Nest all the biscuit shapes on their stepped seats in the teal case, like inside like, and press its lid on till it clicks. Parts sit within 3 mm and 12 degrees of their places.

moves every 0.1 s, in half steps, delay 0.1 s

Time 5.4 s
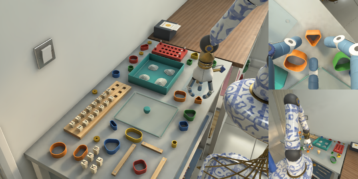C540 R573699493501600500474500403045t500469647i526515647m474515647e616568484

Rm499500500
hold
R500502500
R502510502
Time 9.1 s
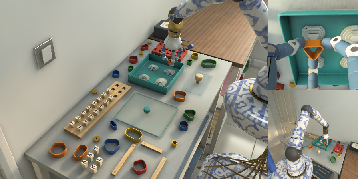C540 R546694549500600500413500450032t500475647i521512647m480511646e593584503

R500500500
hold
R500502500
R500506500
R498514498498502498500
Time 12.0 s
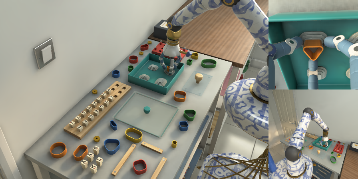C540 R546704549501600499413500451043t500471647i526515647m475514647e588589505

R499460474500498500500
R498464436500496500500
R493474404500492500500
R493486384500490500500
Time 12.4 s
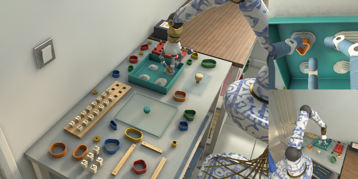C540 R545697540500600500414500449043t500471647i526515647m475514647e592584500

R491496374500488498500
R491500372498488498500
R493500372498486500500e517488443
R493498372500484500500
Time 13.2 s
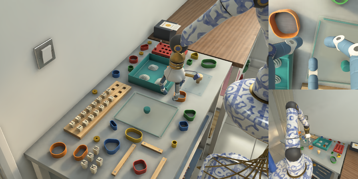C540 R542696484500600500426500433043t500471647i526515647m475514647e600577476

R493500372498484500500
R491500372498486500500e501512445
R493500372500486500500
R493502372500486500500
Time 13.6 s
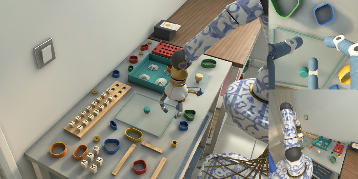C540 R541696457500600500434500425043t500471647i526515647m475514647e601579465

R494506380498488500500
R494516392498492500500
R495524418498494500500
R496528456
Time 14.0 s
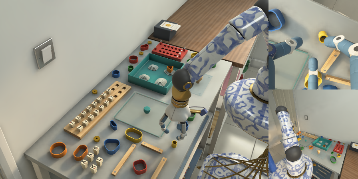C540 R539698432501600501440501420043t500471647i526515647m475514647e599584453

R498524484498498502500
hold
hold
hold
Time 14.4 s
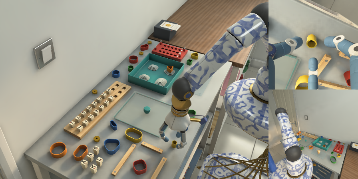C540 R539702428500600500441500419043t500471647i526515647m475514647e597588450

hold
R501506504t500503500i497498500m503499500
R503516506t500505500i495497500m504498500
R503524506t500505500m504498500
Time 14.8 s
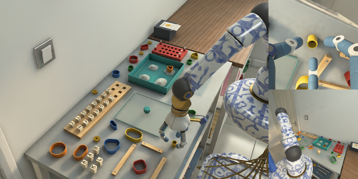C540 R539703428500600500441500419040t500472647i524514647m476514647e597588450

R500526502t500505500i496497500m504497500
R500520500t500503499i495497498m504498499
R500512500t500502500i498499500m502499500
hold
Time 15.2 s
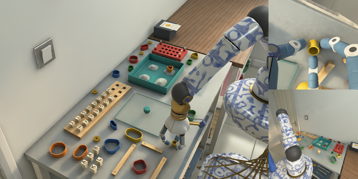C540 R539708429500600500441500419028t500478646i519511646m480511646e595590449

hold
R500500500
hold
Rt500503500i497498500m502499500
Rt500505500i495497500m504497500
Rt500505500i495497500m504497500
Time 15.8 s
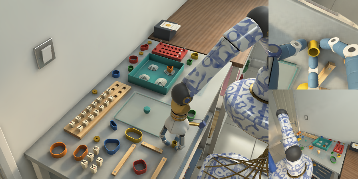C540 R539708429500600500441500419025t500480647i518510647m481511647e595590449

Rt500505500i495497500m504497500
Rt500505500i495497500m505498500
Rt500501500i498499499m501500500
Rt500503498i494497496m505497497
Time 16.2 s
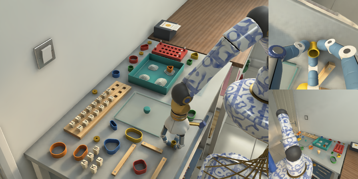C540 R539708429500600500441500419016t500485647i514508648m485509647e595590449

hold
R500496502i495497497
R501474504500502500500i496497498m504498498
R497448510500506500500e523476507
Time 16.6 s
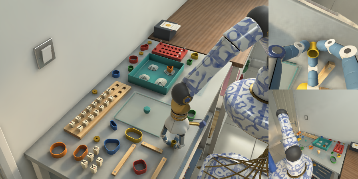C540 R539707429500600500441500419016t500484647i513508646m485508646e595590449

R491434541500512500500
R482432575500518500500
R474454606500524498500
R470480621500528498500
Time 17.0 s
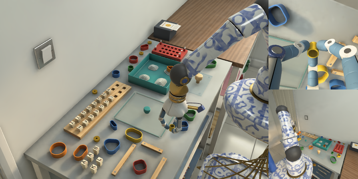C540 R536694440499600500433499426016t500484647i513508647m485508646e599583455

R468494625502532500500
R468498627502534500500
R470500627500534500500
R468502627500534500500
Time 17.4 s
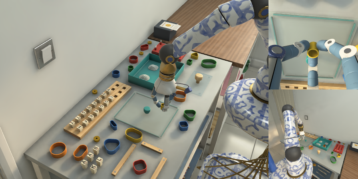C540 R529693467500600500417500444016t500484647i513508647m485508646e596582465

R468500627502536500500e468518534
R470500627502536500500e468522534
R470500625500534502500
R468500627500534502500
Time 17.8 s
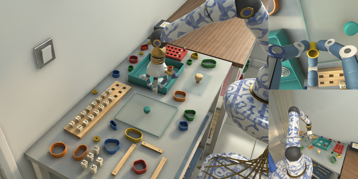C540 R523693495501600500405500468016t500484647i513508647m485508646e589586474

R470500627502532500500
R470500623502528500500
R473504615500522502500
R477508602500518502500
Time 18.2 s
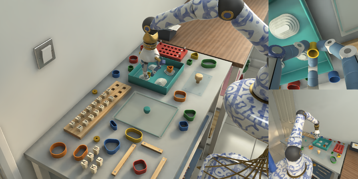C540 R516693522501600500400501491016t500484647i513508647m485508646e580594486

R483512571502512502500
R489514538
R496510513
R501504504500500500500
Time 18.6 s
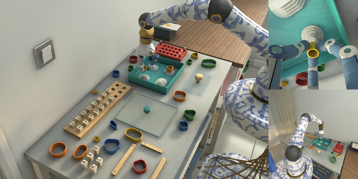C540 R512696536500600500400500498016t500484647i513508647m485508646e576601496

hold
hold
R500504498502500500500
R502510498504500497500t500504498i497498499
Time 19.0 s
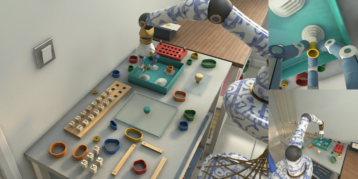C540 R513696536500600500400500498016t500484647i513508647m485508646e575602496

R502518498
R500524500
R500524500
R500518500
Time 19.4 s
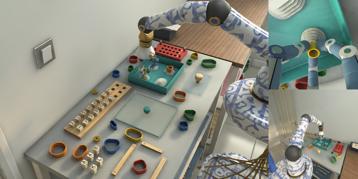C540 R513700536502600501400502498016t500485646i514508647m485508646e574603495

R500512500
R500508500e495508495
R500506500
R502504500
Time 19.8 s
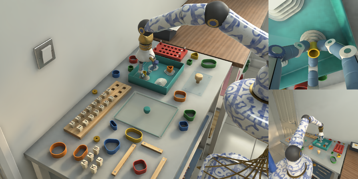C540 R513703536502600501400502498016t500485646i514508647m485508646e573605495

Rt500503499i495497498
R500500500
hold
hold
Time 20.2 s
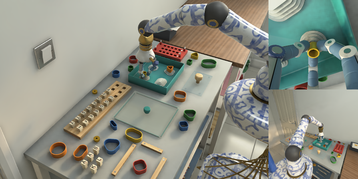C540 R513704536501600501400501498016t500485646i514508647m485508646e573606495

Rt500502499i498499499m502499499
Rt500501500i501500500m501500500
Rt500499500m499501500
Rt500498500i501501500m498501500
Rt500497500i502501500m498501500
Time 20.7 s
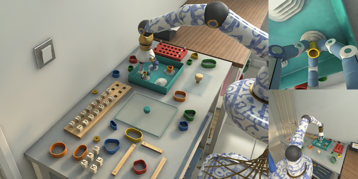C540 R513704536501600501400501498018t500484647i515508647m485509647e573606495

R500500500t500497500i503502500m497501500
Rt500492500i508505500m493504500
Rt500491500i509505500m493504500
hold
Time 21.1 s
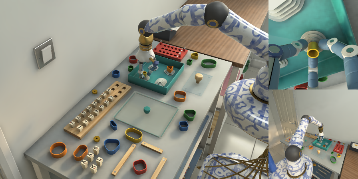C540 R513704536501600501400501498026t500479647i518510647m481511647e573606495

Rt500496500i503502499
Rm499501500
hold
R500488500
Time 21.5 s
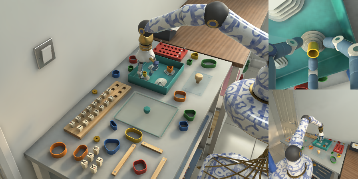C540 R513704536501600501400501498040t500472647i524514646m476514647e573606495

R502470500500502500500
R519460510500508500500
R546464528500518500500
R574474545500532500500
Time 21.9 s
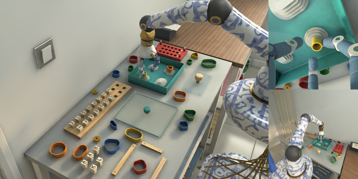C540 R516698537501600501400501502040t500472647i524514646m476514647e575602495

R594486556500544500500
R603494561500554500500
R605498561500560500500e528468512
R607498561500562500500e526474513
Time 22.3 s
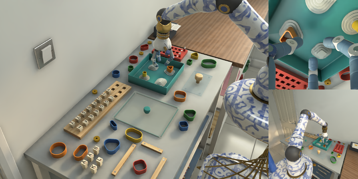C540 R536695549501600501407501537040t500472647i524514646m476514647e583593497

R607498561500562500500e524480517
R607500563500562500500e521484523
R605502561500558500500e520488528
R596510556500550500500e514496530
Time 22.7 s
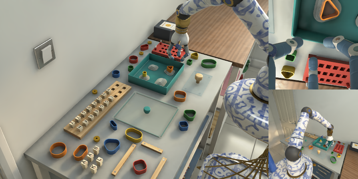C540 R559695562500600500434500575040t500472647i524514646m476514647e588588501

R583522548500538500500e508504533
R559530535500526500500e500510530
R531530518500514500500
R511522505500506498500
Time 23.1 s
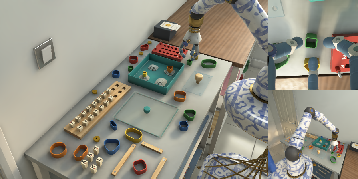C540 R575701572500600500456500590040t500472647i524514646m476514647e590589509

R502510500
hold
hold
hold
R500506498t500502499i499499499m502499499
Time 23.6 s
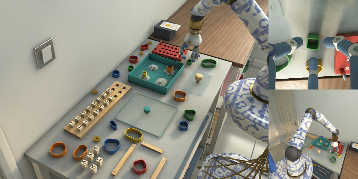C540 R576702571500600500457500590040t500472647i524514646m476514647e590589510

R501516494t500504499i496498499m505497499
R501524496t500501500i499499500m502499500
R500526498t500502500i497498500m503498499
R498522500t500499501i501500501m498501501
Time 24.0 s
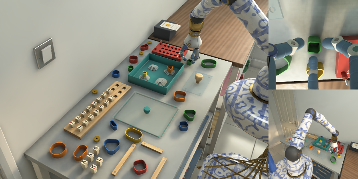C540 R576705571501600500457500590034t500474646i522513646m479512646e589590510

R500512500
R502506500
hold
R500500500
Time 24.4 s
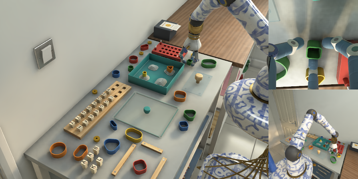C540 R576709571500600500457500590036t500473647i522513646m477513647e588592512

hold
Rt500504500i498499500m503498500
Rt500506500i496498500m505497500
Rt500506500
Rt500506500i496498500m505497500
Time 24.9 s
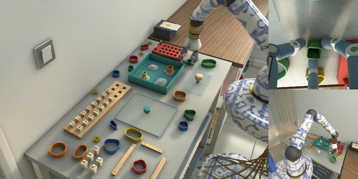C540 R576709571500600500457500590029t500478647i520512646m480511647e588592512

Rt500506500i496498500m505497500
Rt500502499i497498499m504498498
R500496500t500503498i495497498m505497497
R498474498i495497497
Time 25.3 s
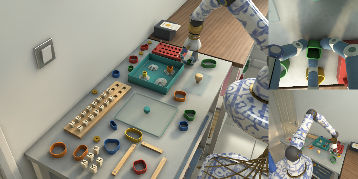C540 R576708571500600500457500590026t500480647i519511647m482510647e588592512

R490450497500498502500m505498498
R460434489500494502500i496498498
R427432481500490500500
R398452475500488498500
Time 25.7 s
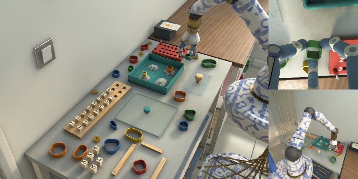C540 R567696569500600500453500588025t500480647i519511646m482510647e590587505

R383478471500486498500e462530473
R375496468500486500500e455542480
R375502468500486502500e456546488
R385506471500488502500
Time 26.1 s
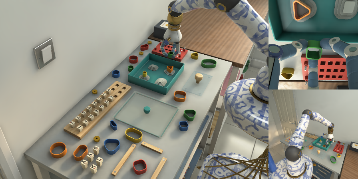C540 R544693563501600500445500584025t500481647i519511646m482510647e583593502

R400510475500492502500
R431514483500494502500
R464516491
R485510496
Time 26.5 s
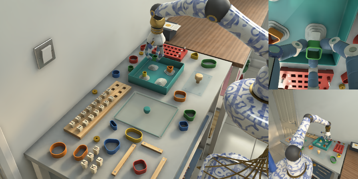C540 R526695558501600500440500580025t500481647i519511646m482510647e576603501

hold
hold
R502500502
hold
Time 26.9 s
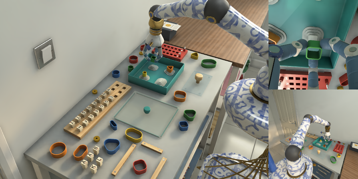C540 R525696558500600500440500580025t500481647i519511646m482510647e575604501

hold
R502506502498498500500
R504512501
R504522501500498500500
R502530500
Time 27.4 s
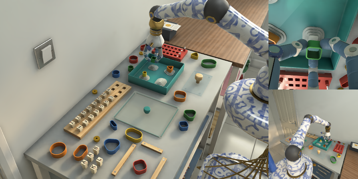C540 R525697558500600500440500580025t500481647i519511646m482510647e575604502

R500528500
R500520500
R500512498
R500508498
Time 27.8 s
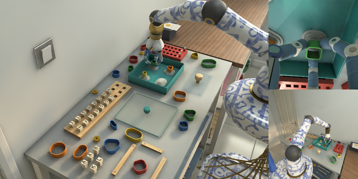C540 R525703559500600500439500579025t500481647i519511646m482510647e574607503

R500506500
R500506502
hold
hold
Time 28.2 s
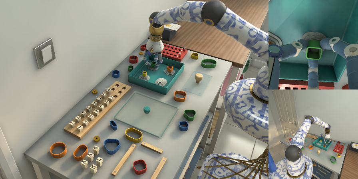C540 R525705558500600500439500579025t500481647i519511646m482510647e573608503

hold
Rt500501499i498499499m502499499
Rt500501500i499500500m501500500
Rt500499500i501500500m499501500
Rt500498500i502501500m498501500
Rt500497500i502501500m498501500
Rt500497500i502502500m497501500
Rt500491500i507504500m493504500
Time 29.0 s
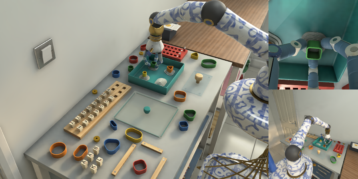C540 R525705558500600500439500579030t500478647i521512647m480511647e573608503

Ri506503500
Ri503502500
hold
hold
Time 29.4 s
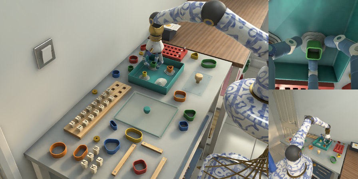C540 R525705558500600500439500579044t500470647i527515647m474515647e573608503

hold
R500486500
R500464500
R513450504498506498500
R536446515498516498500
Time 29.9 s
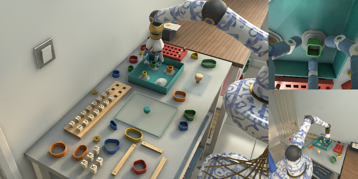C540 R525701559500600500439500579045t500469647i526515647m473515647e574606503

R565456532496530499500
R591474547492546499500e527470519
R606490555490556499500e524480527
R608496554490562499500
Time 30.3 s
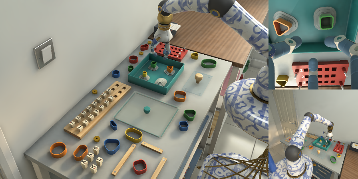C540 R538692565500600496458503591045t500469647i526515647m473515647e579599505

R608498554488566500500
R606498555488566500500
R608502552490564497500
R610506552490562497500
